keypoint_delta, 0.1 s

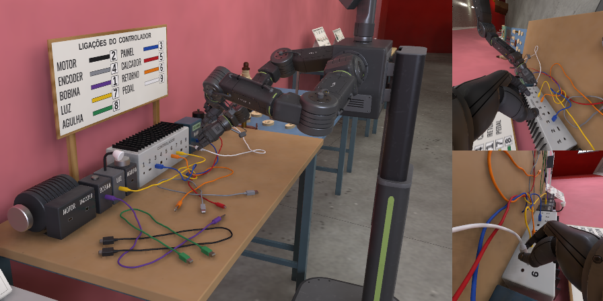R -86 595 1742, -66 71 26, -39 -2 -92, 2, tips 14 30 104, 13 51 106, 6 37 53, -8 36 47, -18 35 43. L -50 410 1444, -51 82 26, -46 0 -89, 18, tips 12 -18 104, 13 -60 106, 6 -37 62, -8 -34 55, -18 -33 50. Base. Camera 652, 1 33 94, 100 -2 0

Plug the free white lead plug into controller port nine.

R491502512504507490509507498t499511496i502487496m500500500r500500500l500500500 L500500500502500504498500496t500500500i500500500m500500500r500500499l500500500 B500500500
